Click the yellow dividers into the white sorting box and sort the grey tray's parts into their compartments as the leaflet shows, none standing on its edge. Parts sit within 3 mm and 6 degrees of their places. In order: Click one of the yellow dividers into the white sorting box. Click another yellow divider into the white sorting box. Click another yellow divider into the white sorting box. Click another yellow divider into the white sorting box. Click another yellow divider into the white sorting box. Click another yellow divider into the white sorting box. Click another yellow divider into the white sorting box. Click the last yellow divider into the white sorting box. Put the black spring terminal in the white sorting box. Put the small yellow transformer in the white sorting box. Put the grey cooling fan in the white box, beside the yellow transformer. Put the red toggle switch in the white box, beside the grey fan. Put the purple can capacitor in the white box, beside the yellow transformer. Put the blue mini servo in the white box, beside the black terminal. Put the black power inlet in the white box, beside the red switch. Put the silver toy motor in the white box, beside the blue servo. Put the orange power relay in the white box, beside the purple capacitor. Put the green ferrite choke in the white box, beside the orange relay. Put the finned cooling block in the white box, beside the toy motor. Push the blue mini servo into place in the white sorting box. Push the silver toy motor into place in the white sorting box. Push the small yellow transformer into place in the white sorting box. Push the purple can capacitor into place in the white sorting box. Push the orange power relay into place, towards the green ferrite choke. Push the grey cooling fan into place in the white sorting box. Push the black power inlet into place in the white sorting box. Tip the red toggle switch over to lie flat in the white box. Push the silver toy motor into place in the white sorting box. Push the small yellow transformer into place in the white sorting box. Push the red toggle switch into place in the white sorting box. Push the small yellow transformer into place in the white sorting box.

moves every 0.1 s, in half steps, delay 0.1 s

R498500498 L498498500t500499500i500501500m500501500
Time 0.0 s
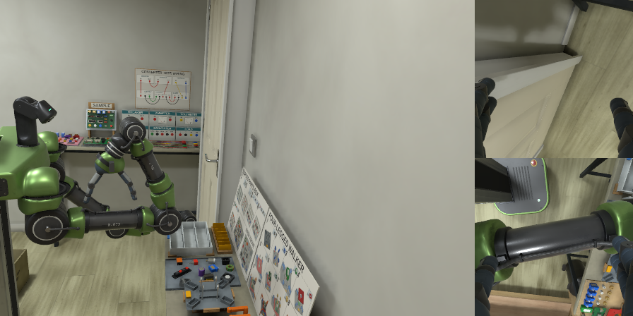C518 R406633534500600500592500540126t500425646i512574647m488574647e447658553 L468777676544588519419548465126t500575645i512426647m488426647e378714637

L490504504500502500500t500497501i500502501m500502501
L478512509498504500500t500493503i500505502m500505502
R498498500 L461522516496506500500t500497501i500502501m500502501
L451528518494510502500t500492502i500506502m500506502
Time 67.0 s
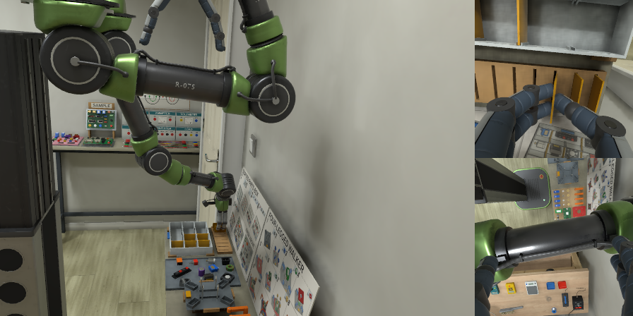C518 R472505443500600500599500517126t500425646i512574647m488574647e515531452 L497696619501600500483500599000t500506644i512494646m488493646e433606557

L432454492499498496500
L405478491497498494500
L385496488496498493500
L383500488496500493500
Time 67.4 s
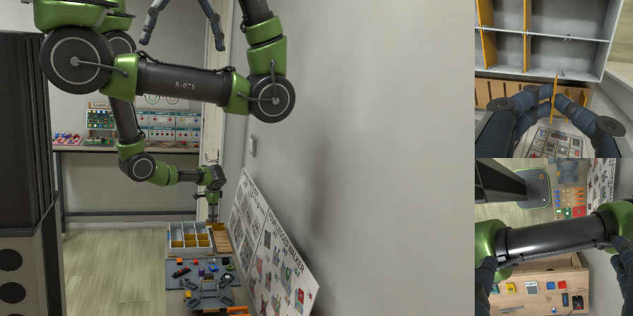C518 R472505443500600500599500517126t500425646i512574647m488574647e515531452 L483690617504600498482502598000t500506644i512494646m488493646e418610549

L383502488496500493500
L385500488496500493500
L391500488
L400500488497500494500
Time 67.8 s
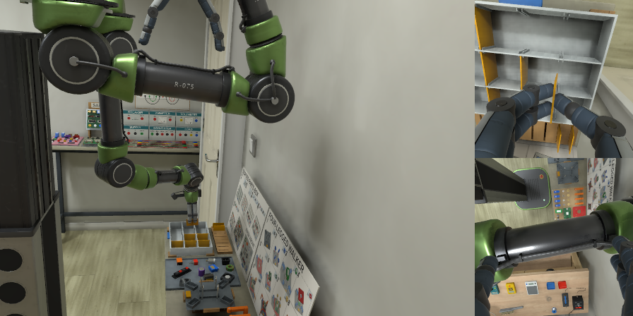C518 R472505443500600500599500517126t500425646i512574647m488574647e515531452 L462690615508600496483506598000t500506644i512494646m488493646e405611538

L419500491
L441500495
L466500497500500500500
hold
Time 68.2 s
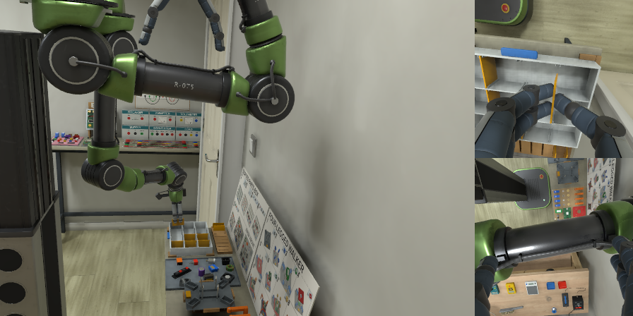C518 R472505443500600500599500517126t500425646i512574647m488574647e515531452 L451690614510599495483507598000t500506644i512494646m488493646e401611531

L496500499
hold
Lt500479488i500520489m500518491
hold
hold
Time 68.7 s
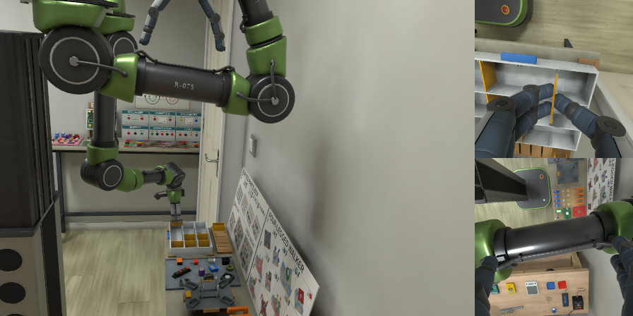C518 R472505443500600500599500517126t500425646i512574647m488574647e515531452 L450691614510599495483507598000t500506644i512494646m488493646e400611531

hold
L499500499
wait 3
L497502497499498499500
L496506499497498494500
L496510499497498492500
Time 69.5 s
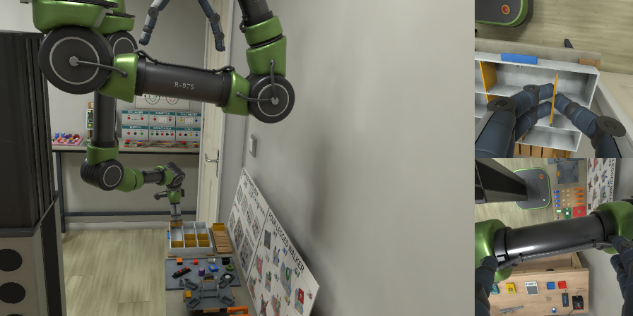C518 R472505443500600500599500517126t500425646i512574647m488574647e515531452 L450691614511599494482508598000t500506644i512494646m488493646e401611531

L496510499
L496508499
L496506499
L493506499
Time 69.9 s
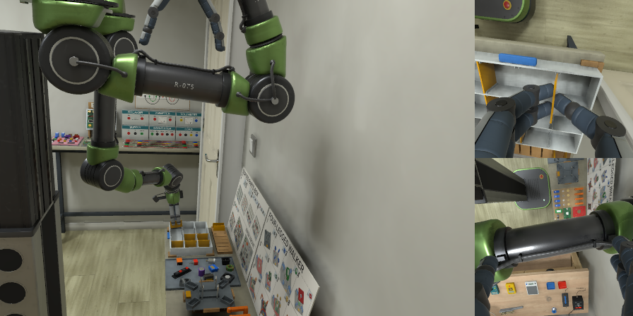C518 R472505443500600500599500517126t500425646i512574647m488574647e515531452 L450693614514599493482509598000t500506644i512494646m488493646e401611531

L496506499500502503500
L499506499499502507500
L503508500497500511500
L503510500496500513500
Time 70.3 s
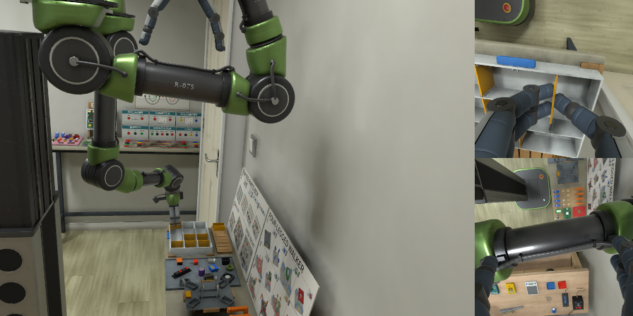C518 R472505443500600500599500517126t500425646i512574647m488574647e515531452 L450694614510599492482509598000t500506644i512494646m488493646e401611532

L504512501497500514500
L503512500499500513500
L503508500
hold
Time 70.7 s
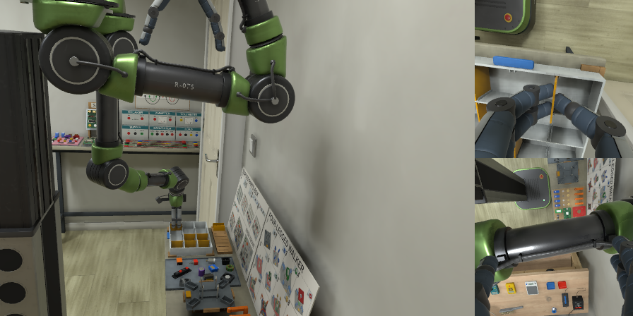C518 R472505443500600500599500517126t500425646i512574647m488574647e515531452 L450697614503600491481509598000t500506644i512494646m488493646e404611536

L500500500499500501500
L499498499
L499498499500500500500
hold
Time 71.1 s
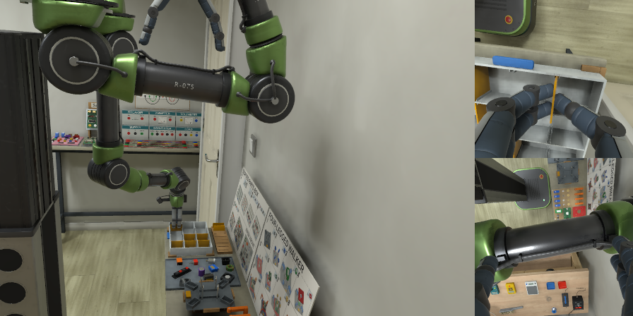C518 R472505443500600500599500517126t500425646i512574647m488574647e515531452 L451697614502600491481510598000t500506644i512494646m488493646e404611536

L499504499
L499514499
L499522499
L500526500
L499524499
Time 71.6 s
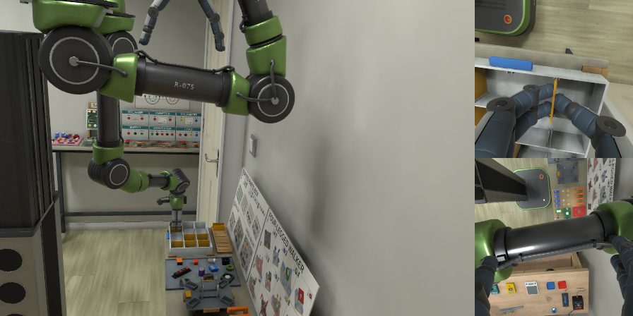C518 R472505443500600500599500517126t500425646i512574647m488574647e515531452 L451700614502600491481510598000t500506644i512494646m488493646e405611537

L499520499
L499516499
L497518497t500480489i500521489m500519490
hold
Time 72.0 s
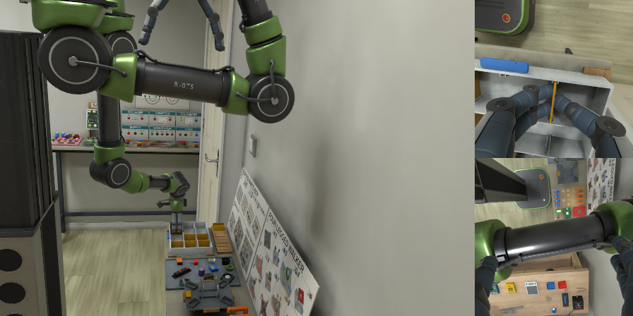C518 R471505442500600500599500517126t500425646i512574647m488574647e515531452 L451702614502600491481509598000t500506644i512494646m488493646e405611538

L499516499t500479488i500518491m500517492
L499512499t500490495i500509496m500508497
L499504499t500501500i500501500m500500501
L497500497t500502500i500499500m500499500
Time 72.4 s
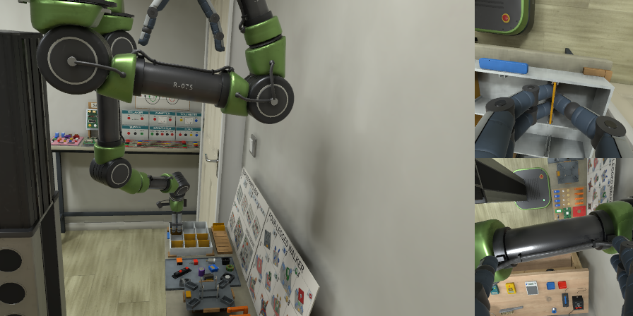C518 R472506442500600500599500517126t500425646i512574647m488574647e515531452 L451702614502600491481509598000t500506644i512493646m488493646e405612538

L497496497t500503500i500498500m500498500
L499484499t500503500i500497500m500497499
L499464499t500503500i500497500m500497500
L521456504i500496500
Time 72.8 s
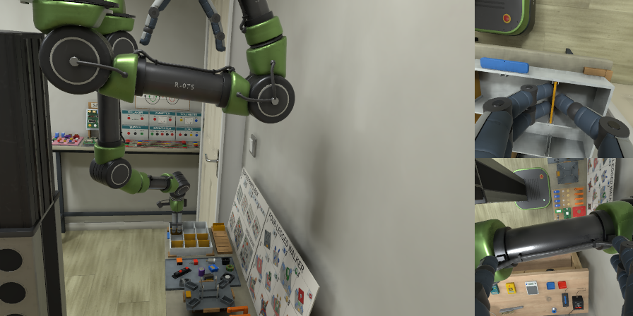C518 R472505443500600500599500516126t500425646i512574647m488574647e515531452 L451701614502600491481510598002t500510644i512490646m488490646e404612537

L557462511503500500500t500502501m500498500
L592476521506500500500t500503501m500498500
L613488525507502501500
L622494527507502501500
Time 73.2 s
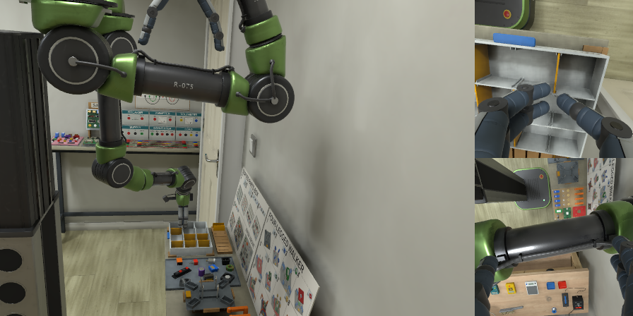C518 R471505443500600500599500517126t500425646i512574647m488574647e515531452 L462695616502600493481507598008t500513645i512487646m488488646e410611544

L625496527507502501500
L618496526507500501500
L612496523506500500500
L593494519506500500500
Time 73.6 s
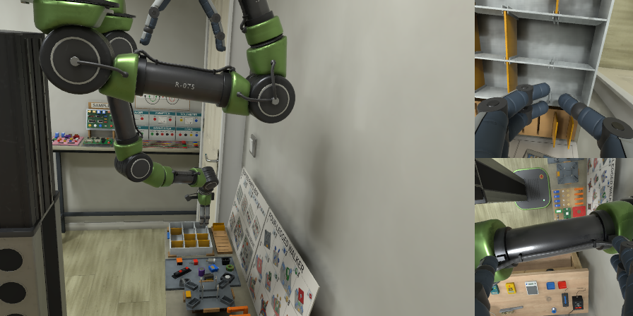C518 R472505443500600500599500517126t500425646i512574647m488574647e515531452 L484694622500600497482503598010t500514645i512487646m488487646e426608555

L574494514
L545496508
L521496504501502499500
hold
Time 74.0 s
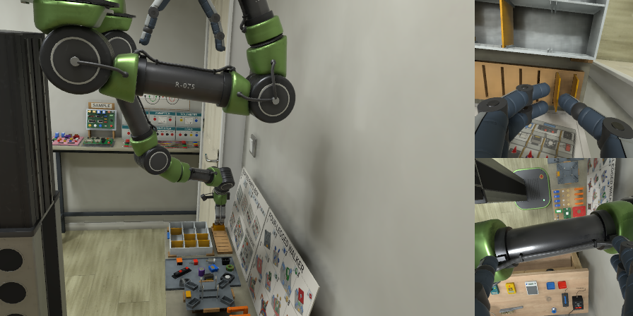C518 R472505443500600500599500517126t500425646i512574647m488574647e515531452 L497694625500600499482501598010t500514645i512487646m488487646e435604560

hold
L497502497
L496514499
L497528500
